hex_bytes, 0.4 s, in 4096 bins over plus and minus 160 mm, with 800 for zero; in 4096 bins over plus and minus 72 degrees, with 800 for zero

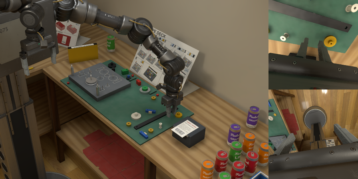R -360 801 1311, 0 100 0, -72 0 -70, 110. L 188 1283 1629, 0 100 0, 77 0 63, 28. Base. Camera 1335, 0 57 82, 100 0 0

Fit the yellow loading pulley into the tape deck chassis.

80080080080080080000080C96678F800800800BF4800800800
